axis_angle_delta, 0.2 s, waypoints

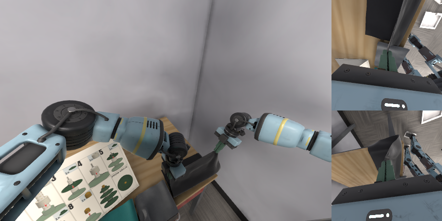R 462 -327 929, -8 33 -94, -92 -39 -7, 2. L 360 -54 920, -1 8 -100, -92 -39 -2, 2. Base. Head -6 34. Camera 113 -9 1451, 82 -8 -57, -10 -100 0

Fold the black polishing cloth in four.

right position: 1.3 0.4 -0.9; rotation: -0.50 0.78 -0.38 1.3; gripper: 0.0
left position: 1.3 0.5 -0.8; rotation: -0.47 0.88 0.03 1.8; gripper: 0.0
